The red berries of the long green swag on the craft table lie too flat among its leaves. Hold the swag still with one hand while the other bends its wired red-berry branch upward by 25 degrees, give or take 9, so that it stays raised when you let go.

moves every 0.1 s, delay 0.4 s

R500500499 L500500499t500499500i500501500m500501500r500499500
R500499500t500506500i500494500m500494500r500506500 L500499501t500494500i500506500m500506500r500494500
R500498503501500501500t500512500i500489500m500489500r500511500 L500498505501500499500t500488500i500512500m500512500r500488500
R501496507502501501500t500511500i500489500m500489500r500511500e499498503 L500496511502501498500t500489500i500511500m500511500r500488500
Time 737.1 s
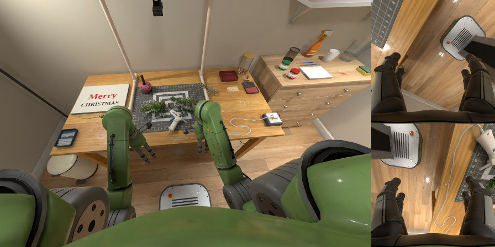C558 R518653322495600502472496596126t518426647i518574647m482574647r482426647e547620254 L447647307501600501567500426126t518574647i518426647m482426647r482574647e451612234

R501494512502501502500t500509499i500490499m500490499r500510499e499496505 L500494517503502498500t500491500i500511500m500511500r500489500
R501492517503502503500t500506500i500489500m500489500r500511500e498495509 L500492525504503497500t500494500i500511500m500511500r500489500
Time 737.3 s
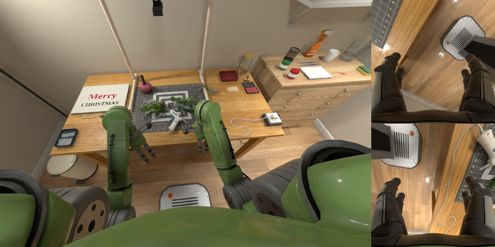C558 R517653322495600502472496596126t518426647i518573647m482573647r482427647e547620254 L447647306501600501567500426126t518573647i518427647m482427647r482573647e451612234

R501490522504502504500t500505500i500489500m500489500r500511500e497498513 L500490533505503495500t500495500i500511500m500511500r500489500
R501487527506502505500t500505500i500488500m500488500r500512500e496498515 L499487541507503494500t500495500i500511500m500511500r500489500
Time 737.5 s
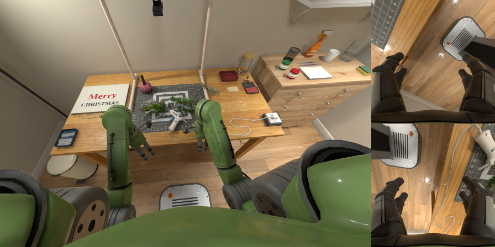C558 R517653323495600503472495596113t518435647i518565647m482565647r482435647e547620255 L447646308502600502567500426113t518565647i518435647m482435647r482565647e451612235

R501485532507503506500t500507500i500489500m500489500r500511500e496501520 L499485546508504494500t500493500i500511500m500511500r500489500e497501521
R501484533507503506500t500508500i500489500m500489500r500511500 L499484549509504494500t500492500i500511500m500511500r500489500
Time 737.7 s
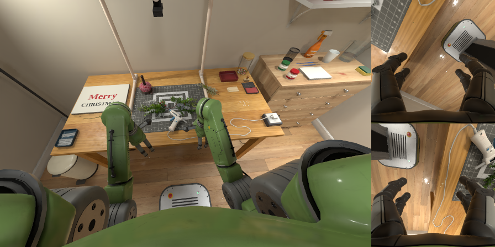C558 R518652326493600505473494596102t518441647i518559647m482559647r482441647e547620256 L447645313503600504566500424102t518559647i518441647m482441647r482558647e451612238

R502484533507503506500t500508500i500488500m500488500r500512500 L499484550509504493500t500491500i500512500m500512500r500488500
R502484533507503506500t500509500i500488500m500488500r500512500 L500484550509504493500t500491500i500512500m500512500r500488500
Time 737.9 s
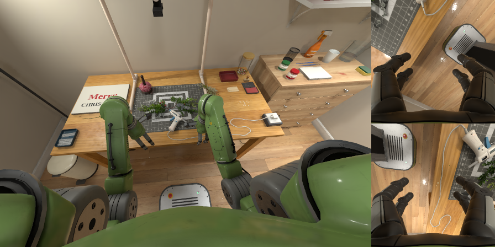C558 R518650331490599508475490596092t518444647i518552647m482552647r482448647e546619259 L447643320508599507564500423092t518556647i518448647m482448647r482551647e450612244

R501484533507503506500t500509500i500488500m500488500r500512500 L499484549509505493500t500491500i500512500m500512500r500488500
R501484532507503505500t500509500i500495500m500495500r500505500 L499483549509505493500t500492500i500512500m500512500r500488500
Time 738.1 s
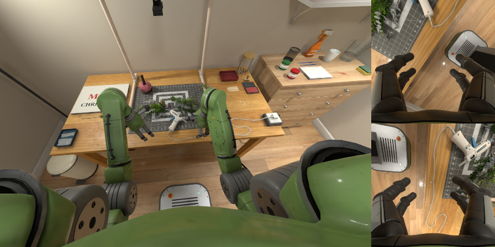C558 R518646338486598513478484596081t518448647i518545647m482545647r482455647e545618262 L447640330512598512562502421081t518552647i518455647m482455647r482545647e449610251

R502483532507504506500t500511500i500495500m500495500r500505500 L499484550510504493500t500489500i500506500m500506500r500494500
R502484532507503506500i500499500m500499500r500501500 L499484550510504493500t500488500i500506500m500506500r500494500
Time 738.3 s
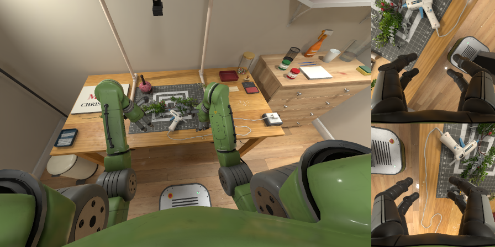C558 R518643346482597518480479596068t518453647i518538647m482538647r482462647e545619267 L446636341518597517559503420068t518546647i518462647m482462647r482538647e447609260

R502484533507503506500t500506499i500487497m500487497r500513497 L499484550510504493500t500487500
R501484533507503506500t500502500i500499500m500499500r500501500 L499484549510504493500t500497499i500508498m500508498r500492498
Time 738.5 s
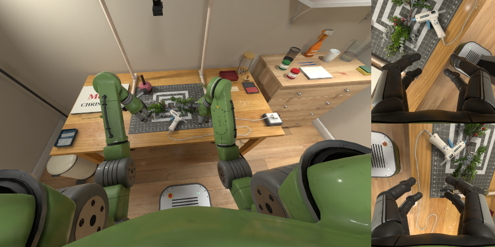C558 R518639353478595522483474595056t518459647i518531647m482531647r482469647e544619273 L446633352524595521556505418055t518540647i518469647m482469647r482531647e445607268

R501484533507503506500t500504499i500496499m500496499r500504499 L499484549510504493500t500490496i500518494m500518494r500482494
R501485531507503506500t500503500i500505501m500505501r500495501 L500485548509503494500t500496499i500504499m500504499r500496499
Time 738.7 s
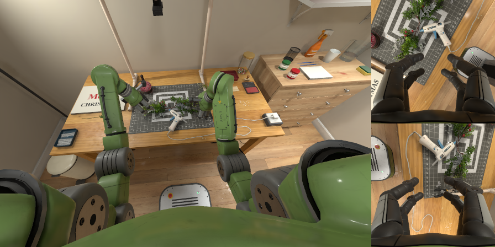C558 R518636360475593527487469594047t518466647i518530647m482530647r482470647e544619277 L446630363529592526554507416044t518534647i518474647m482474647r482526647e443606276

R502485530507503506500t500502500 L500486546509503494500t500498501i500494502m500494502r500506502
R502486527506503505500 L500487541508503494500t500502502
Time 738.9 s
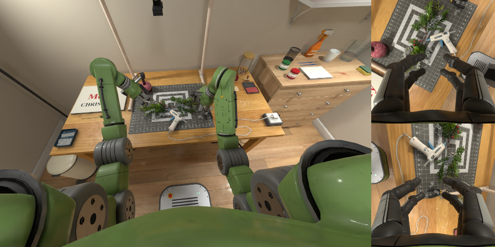C558 R518633368472590532491464593039t518469646i518524646m482524646r482476646e544619283 L446627374535589530552509415033t518526647i518476647m482476647r482523647e441603284

R501488523505503504500 L499488535508503495500
R501490518505502503500 L499490529507502496500
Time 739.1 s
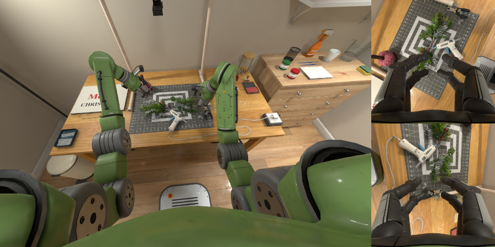C558 R518629375469588536494460591037t518471646i518525646m482525646r482475646e545619288 L446623384540585534549511414020t518522645i518486644m482486644r482513644e438600291

R501492513504501503500 L500492522505501497500
R501494509503501502500 L500494515504500498500
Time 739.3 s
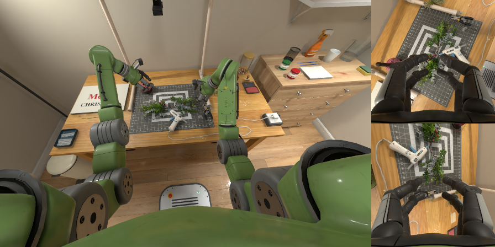C558 R518626381466585541498456590039t518472646i518527646m482527646r482473646e545618292 L446621394545581537548514413025t518522646i518481646m482481646r482519646e436596298

R500496505502501502500 L500496509503500499500
R500498502 L500498504
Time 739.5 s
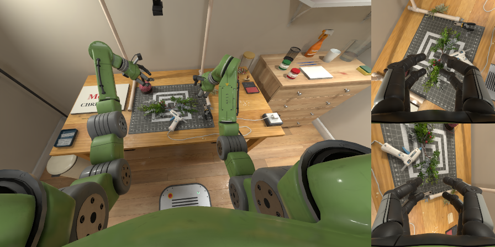C558 R518624386465583544501453588040t518472646i518528647m482528647r482472647e545617295 L446618402549578540546516413029t518523647i518477647m482477647r482522647e434593303

R500499500
hold
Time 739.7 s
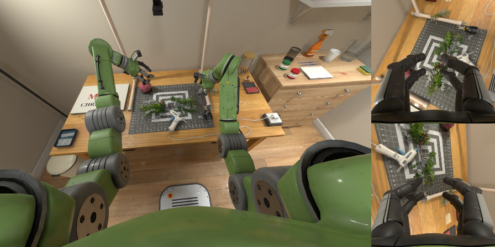C558 R518623389463581546502451587040t518472646i518528647m482528647r482472647e546616297 L446617406551576541546517413030t518523647i518477647m482477647r482523647e433590307

L501499499
hold
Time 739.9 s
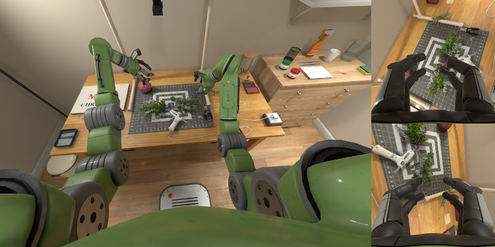C558 R518622390463580547503450587040t518472646i518528647m482528647r482472647e546616297 L446616408551575542546518413030t518523647i518477647m482477647r482523647e433589308

hold
hold
R501498498 L501499497
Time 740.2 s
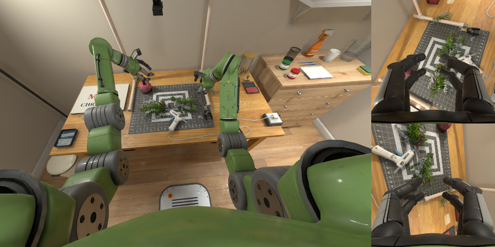C558 R518622391463580547504450587040t518472646i518528647m482528647r482472647e546616298 L446616408551575543546518413030t518523647i518477647m482477647r482523647e433588309

hold
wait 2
R500500499
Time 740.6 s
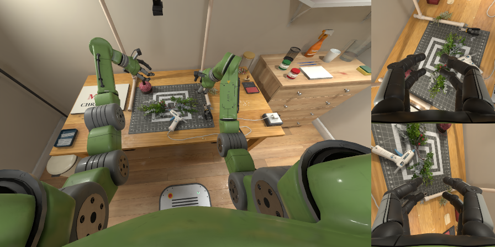C558 R518622391463580547503450587040t518472646i518528647m482528647r482472647e546616298 L446616409551575543546518413030t518523647i518477647m482477647r482523647e433588309

R500503499e500503501 L500502499e499501502
R500508498e500508501 L500507499e499507502
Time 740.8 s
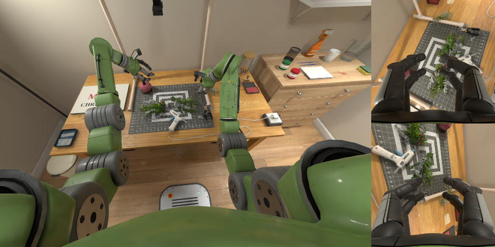C558 R518622391463580547503450587040t518472646i518528647m482528647r482472647e546616297 L446616408551575543546518413030t518523647i518477647m482477647r482523647e433589308

R500513498e500514501 L500513498e499513502
R501517499e500518502 L501517498e499517501
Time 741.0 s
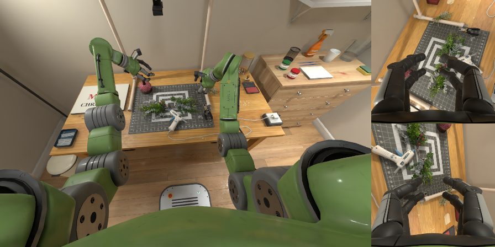C558 R518622391463580547503450587040t518472646i518528647m482528647r482472647e546616298 L446616408551574543546519413030t518523647i518477647m482477647r482523647e433589308

R501522499e500521501 L501522499e500520501
R500526499e500523499 L501526499e500523501
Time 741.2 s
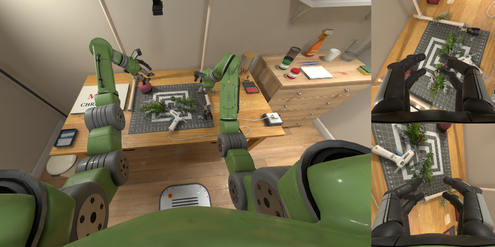C558 R518622391463580547503450587040t518472646i518528647m482528647r482472647e546616298 L446616408551575543546518413030t518523647i518477647m482477647r482523647e433588309

R500524499e500522500 L500524498e499522501
R500520499e500521501 L500520498e499521502
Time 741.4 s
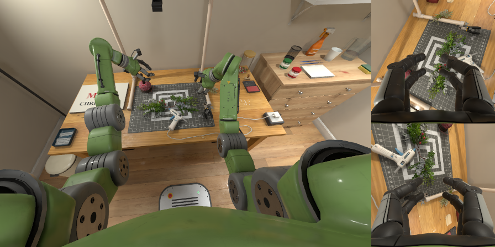C558 R518622390463580547503450587040t518472646i518528647m482528647r482472647e546616297 L446616408551575543546519413030t518523647i518477647m482477647r482523647e433589309

R500520499e500522502 L500520499e499521502
R500522499e500522502 L501521499e499521502
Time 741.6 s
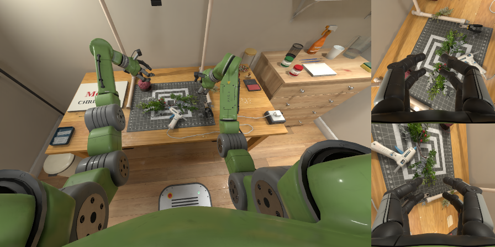C558 R518623390463580547503450587040t518472646i518528647m482528647r482472647e546615297 L446617408551575543546518413030t518523647i518477647m482477647r482523647e433588308

R501521499e500522501 L501522498e500521501
R501520499e500520501 L500520498e499520501
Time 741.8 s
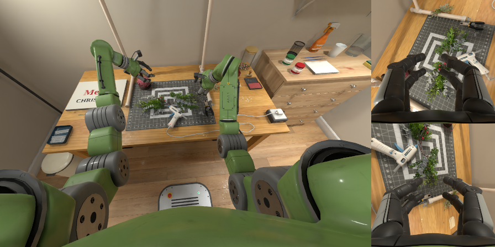C558 R518624390463580547503450587040t518472646i518528647m482528647r482472647e546616297 L446618408551575543546518413030t518523647i518477647m482477647r482523647e433588308

R500519499e500520502 L500519499e499519502
R500519499e500520502 L500518499e499519502
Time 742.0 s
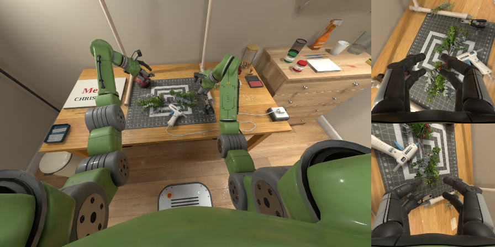C558 R518624390463580547504450587040t518472646i518528647m482528647r482472647e546617297 L446618408551574543546519413030t518523647i518477647m482477647r482523647e433589308

R500520499e500521501 L501520498e500520502
R501521499e500521501 L501521498e500521501
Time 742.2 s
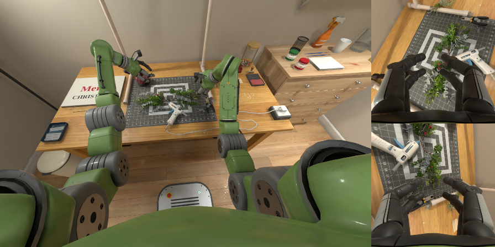C558 R518624390463580547504450587040t518472646i518528647m482528647r482472647e546616297 L446618408551575543546518413030t518523647i518477647m482477647r482523647e433588308

R500521499e500521501 L500521499e499520502
R500520499e500520501 L500520499e499519502
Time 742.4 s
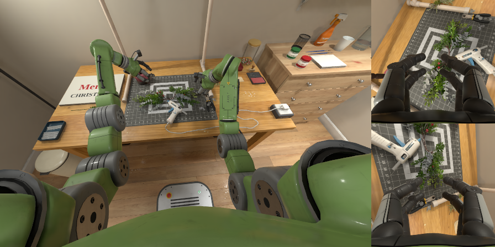C558 R518624391463580547504450587040t518472646i518528647m482528647r482472647e546616297 L446618408551574543546519413030t518523647i518477647m482477647r482523647e433588308

R500519499e500519501 L500518499e499519502
R501519499e500520501 L501519498e500519502
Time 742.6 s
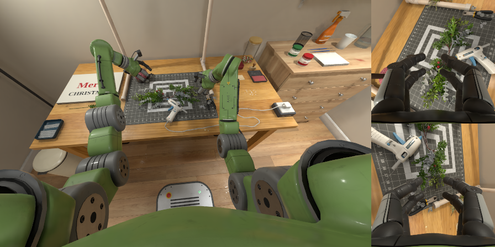C558 R518624391463580547503450587040t518472646i518528647m482528647r482472647e546616297 L446618408551575543546518413030t518523647i518477647m482477647r482523647e433588308

R501518499e500520501 L501518499e500518501
R500518499e500519501 L500518499e499518502
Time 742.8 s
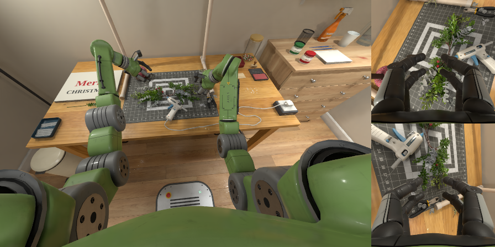C558 R518624391463580547503450587040t518472646i518528647m482528647r482472647e546616297 L446618408551575543546518413030t518523647i518477647m482477647r482523647e433588308

R500518499e499519501 L500517499e499518502
R500516499e500518502 L500516498e499518501
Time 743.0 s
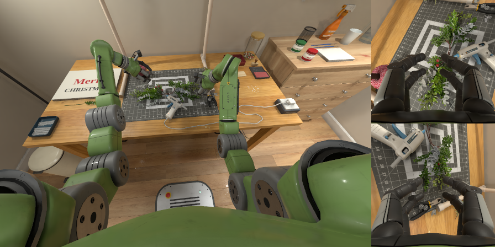C558 R518624391463580547503450587040t518472646i518528647m482528647r482472647e546616297 L446618408551574543546519413030t518523647i518477647m482477647r482523647e433589308

R500511499e500515503 L501512498e499515502
R500506499e500509502 L500506499e499508502
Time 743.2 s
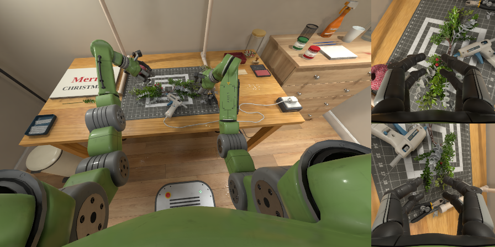C558 R518624391463580548504450587040t518472646i518528647m482528647r482472647e546616297 L446618408551574543546518413030t518523647i518477647m482477647r482523647e433588308

hold
hold
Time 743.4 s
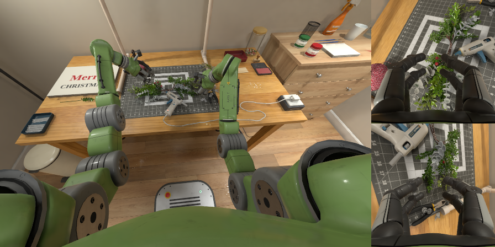C558 R518624391463580547504450587040t518472646i518528647m482528647r482472647e546616297 L446618408551575543546519413030t518523647i518477647m482477647r482523647e433588309

hold
hold
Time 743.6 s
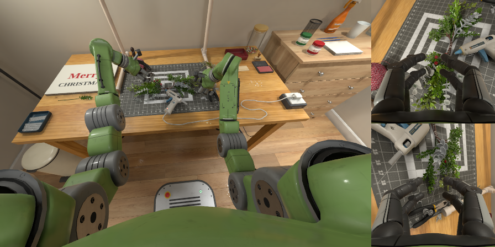C558 R518623391463580547504450587040t518472646i518528647m482528647r482472647e546617298 L446617408551574543546518413030t518523647i518477647m482477647r482523647e433589309

R501500499 L501500499
R501501502499500500500i500499500m500499500r500501500 Lt500503500i500497500m500497500r500503500
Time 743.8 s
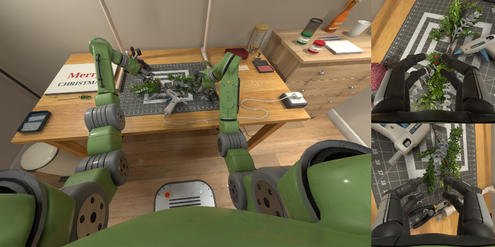C558 R518622391463580548504450587040t518472646i518528647m482528647r482472647e546617298 L446616408551574543546519413030t518523647i518477647m482477647r482523647e433589309

R502504507498500500500t500506499i500491498m500491498r500509498 L502500499
R501510512496500500500t500502500i500498500m500498500r500502500 L502501499t500502500i500498500m500498500
R500517516495500501500t500504500i500494499m500494499r500506499 L503502500
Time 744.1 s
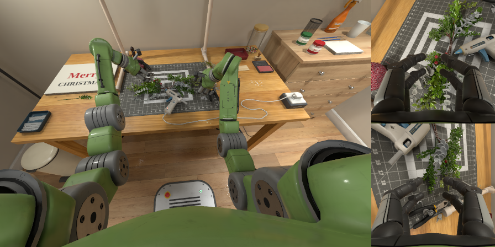C558 R518622391463580547503450587040t518472646i518528647m482528647r482472647e546617298 L446617408551574543546518413030t518523647i518477647m482477647r482523647e433589309

R498520516494500501500t500499501i500502501m500502501r500498501 L505503501
R496522510494500501500 L506504501
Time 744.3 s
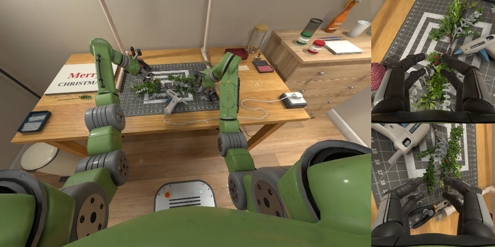C558 R518623391463580547503451587039t518472646i518527646m482527646r482473646e546616298 L446617408551575543546519413033t518524647i518476647m482476647r482524647e433589309

R495520505495500501500 L507506501
R494516500496500501500 L508507501
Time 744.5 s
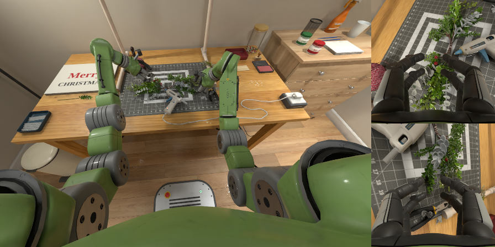C558 R519625394463581545503453588031t518476646i518523646m482523646r482477646e546615301 L447617408551575543546519413035t518525647i518475647m482475647r482525647e433589309

R495511499i500501500m500501500r500499500 L509508502
R496509498498500500500 L509509502
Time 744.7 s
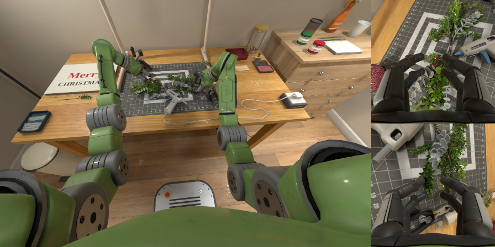C558 R518630398462584540504459591031t518476646i518523646m482523646r482477646e546614304 L448618409551575543546518413035t518525647i518475647m482475647r482525647e433589309

R497508498t500506500i500494500m500501500r500506500 L508509502
R498508499t500511500i500489500m500501501r500511500 L507510503
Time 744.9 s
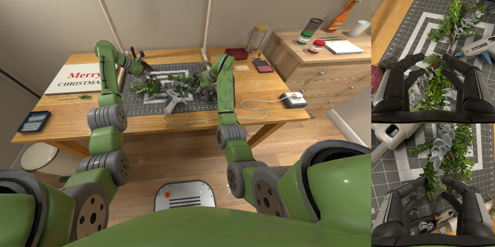C558 R517635399461585536504462592034t518475647i518525647m482525647r482475647e546614305 L449619409551575543546518413035t518525647i518475647m482475647r482525647e434590309

Rt500506498i500492498m500491499r500508498 L506510503
Rt500501498 L505509503
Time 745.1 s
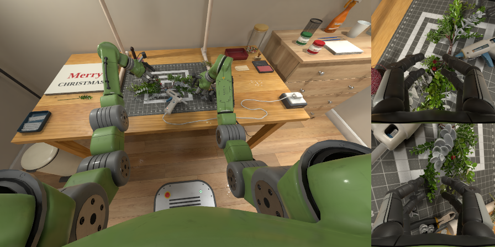C558 R516636399461585536504462592034t518475647i518525647m482527646r482475647e545614306 L451621410551575543546518413035t518525647i518475647m482475647r482525647e435591310

L504507502
L503505501
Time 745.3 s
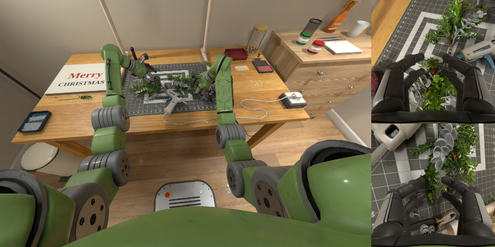C558 R515636399461585536504463593028t518478647i518522647m482529646r482478647e545614306 L453623411551575543546519413035t518525647i518475647m482475647r482525647e436592310

L502504500
L501502500
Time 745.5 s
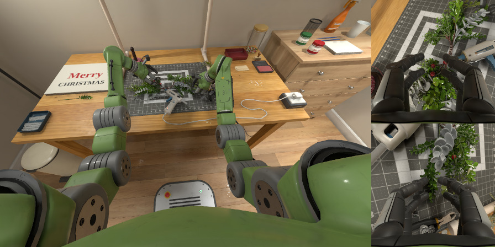C558 R515636399462585536504462593017t518483646i518516646m482528645r482484646e545614306 L454626412551575543546518413035t518525647i518475647m482475647r482525647e436592310

L500501500
L500500500
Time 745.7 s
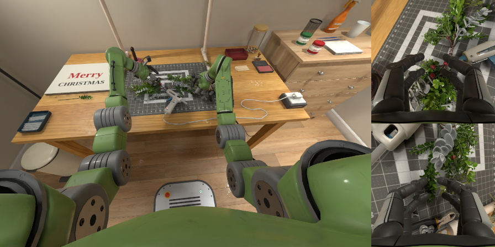C558 R515636399462585536504462593018t518482645i518516645m482526645r482484645e545614306 L455627412551574543546518413035t518525647i518475647m482475647r482525647e437593311

hold
hold
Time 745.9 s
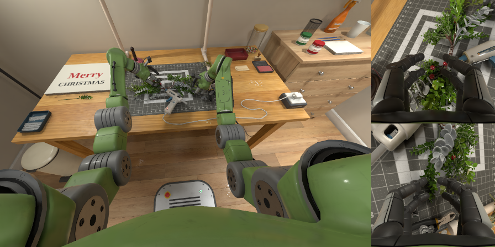C558 R515636399462585536504462592018t518481645i518516645m482526645r482484645e545614306 L455628412551575543546518413035t518525647i518475647m482475647r482525647e437593311

hold
hold
L500500500
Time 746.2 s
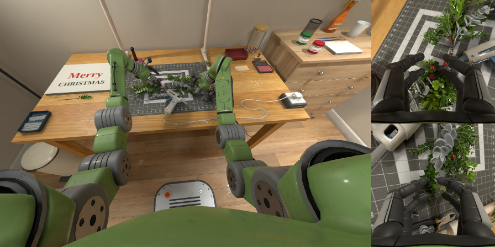C558 R515636399462585536504462592018t518481645i518516645m482526645r482484645e545614306 L455628413551574543546519413035t518525647i518475647m482475647r482525647e437593311

L500500501
hold
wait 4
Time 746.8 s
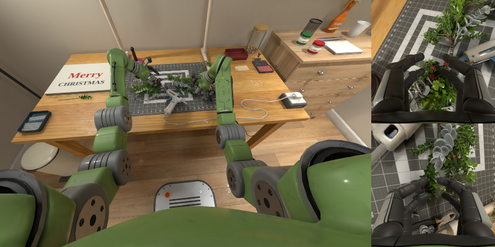C558 R515636399462585536504462592018t518481645i518516645m482526645r482484645e545614306 L455628413551574543546519413035t518525647i518475647m482475647r482525647e437593311

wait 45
Li500501500m500501500r500499500
R499507498 Lt500495500i500506500m500506500r500495500
R499506498
R499505498 Lt500495500i500506500m500506500r500494500
R500504498 Lt500495500i500506500m500506500r500494500
Lt500495500i500506500m500507499r500499500
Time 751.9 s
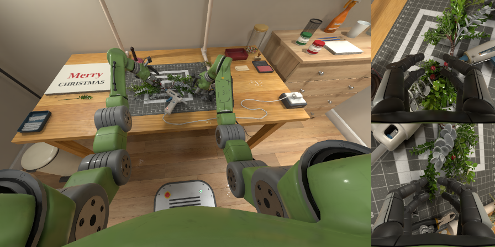C558 R515636399462585536504462592018t518481645i518516645m482526645r482484645e545614306 L455628413551574543546519413034t518525647i518475647m482475647r482525647e437593311

Lt500495500i500506500m500507499
Lt500495500i500506500m500507499
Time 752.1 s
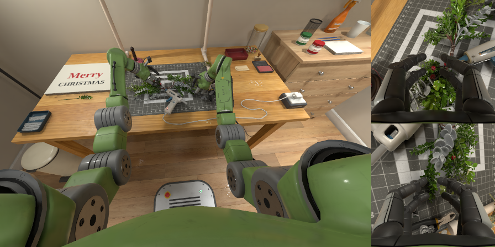C558 R515636399462585536504462593018t518481645i518516645m482525645r482484645e545614306 L455628413551574543546519413026t518521647i518479647m482478647r482521647e437593311

Lt500495500i500506500m500506500
Lt500495500i500506500m500506500
